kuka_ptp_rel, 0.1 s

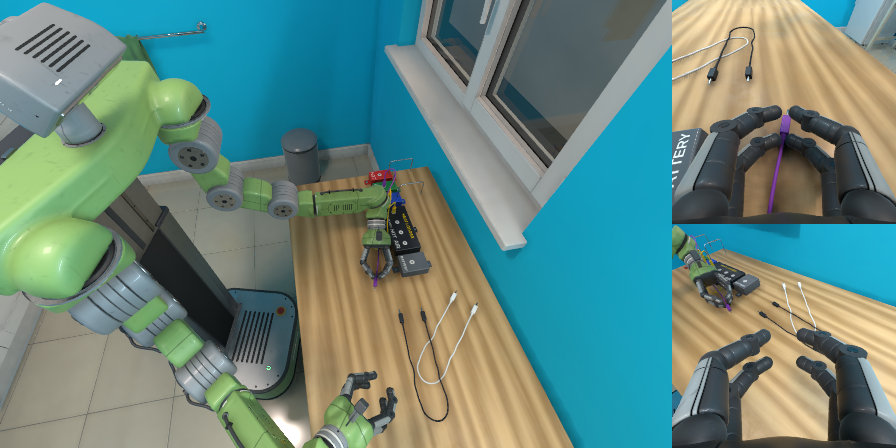R joints 34 -9 65 61 103 -127 70, 561 -270 180, 52 66 -55, 79 -62 0, 28, tips 18 -22 146, 18 22 147, -18 22 146, -18 -22 147. L joints 13 7 44 37 100 -119 34, 564 84 26, 6 -87 -50, -100 -7 0, 6, tips 18 12 145, 18 -10 144, -18 -11 144, -18 10 144. Torso joints 605. Base. Camera 508 -384 924, -9 59 -80, 99 10 -3

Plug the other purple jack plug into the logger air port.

R: GRIP(27.7)
L: PTP_REL {A1 0.00, A2 0.09, A3 -0.26, A4 0.24, A5 0.04, A6 -0.06, A7 0.10}
L: GRIP(18.7)
